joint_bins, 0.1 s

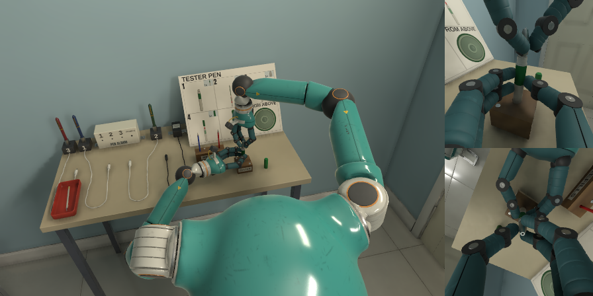R joints 125 46 -83 80 -75 90 -156, 562 -63 128, 0 0 -100, 81 59 0, 1, tips 0 -8 146, 12 11 148, -12 9 146. L joints 53 28 -22 98 -89 38 -140, 566 -52 71, 34 -94 -5, -94 -34 0, 8, tips 0 14 145, 12 -11 147, -12 -12 146. Torso joints 388. Base. Camera -361 136 863, 78 -10 -62, -17 -98 -6

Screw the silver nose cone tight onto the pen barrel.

131 128 124 128 131 126 169 0 128 126 128 128 128 128 128 128 128 128 128 128 128 128 128 128 0 128 128 128 128 128 128 128 128 128 128 128 128 128
